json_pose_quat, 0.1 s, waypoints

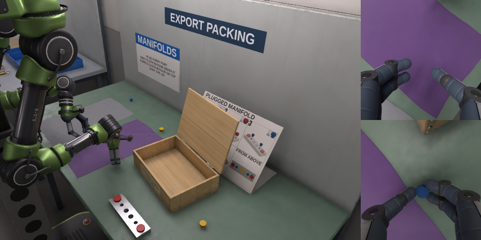R 272 -134 36, 0 0 -100, -50 -86 0, 13, tips 0 -15 146, 12 15 147, -12 15 147. L 214 59 105, 24 -28 -93, -86 -50 -7, 30, tips 0 24 146, 12 -22 146, -12 -23 147. Base. Camera -162 -1053 871, 56 63 -54, 75 -66 1
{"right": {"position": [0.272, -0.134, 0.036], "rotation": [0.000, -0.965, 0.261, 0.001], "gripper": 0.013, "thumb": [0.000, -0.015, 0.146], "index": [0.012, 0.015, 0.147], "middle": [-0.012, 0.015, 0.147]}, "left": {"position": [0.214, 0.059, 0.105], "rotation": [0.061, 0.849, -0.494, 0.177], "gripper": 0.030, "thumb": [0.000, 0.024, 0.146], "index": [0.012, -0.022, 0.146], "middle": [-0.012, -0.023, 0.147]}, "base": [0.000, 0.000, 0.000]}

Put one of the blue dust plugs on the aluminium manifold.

{"right": {"position": [0.279, -0.140, 0.067], "rotation": [-0.001, -0.965, 0.263, 0.000], "gripper": 0.000, "thumb": [0.000, -0.007, 0.142], "index": [0.012, 0.010, 0.145], "middle": [-0.012, 0.010, 0.145]}, "left": {"position": [0.214, 0.059, 0.106], "rotation": [0.061, 0.849, -0.495, 0.176], "gripper": 0.029, "index": [0.012, -0.023, 0.146], "middle": [-0.012, -0.023, 0.146]}}
